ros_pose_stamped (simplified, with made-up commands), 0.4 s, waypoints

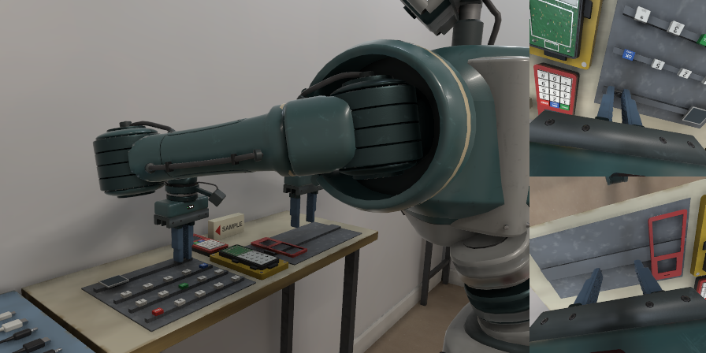R 424 -195 59, 0 0 -100, 0 100 0, 55. L 523 102 23, 0 0 -100, -7 100 0, 14. Base. Camera -149 642 341, 63 -76 -17, -76 -65 2
right_pose: {position: {x: 0.4244, y: -0.1946, z: 0.0589}, orientation: {x: -0.002, y: 1.000, z: 0.001, w: 0.001}}
right_gripper: {position: 0.0552}
left_pose: {position: {x: 0.5235, y: 0.1025, z: 0.0231}, orientation: {x: 0.035, y: -0.999, z: 0.000, w: 0.000}}
left_gripper: {position: 0.0139}
base: {forward: 0.0000, left: 0.0000, turn_left: 0.000}

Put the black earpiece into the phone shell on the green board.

right_pose: {position: {x: 0.4245, y: -0.1945, z: 0.0588}, orientation: {x: -0.002, y: 1.000, z: 0.001, w: 0.001}}
left_pose: {position: {x: 0.5217, y: 0.0981, z: 0.0355}, orientation: {x: 0.035, y: -0.999, z: 0.000, w: 0.000}}
left_gripper: {position: 0.0107}
base: {forward: -0.0002, left: -0.0001, turn_left: 0.000}
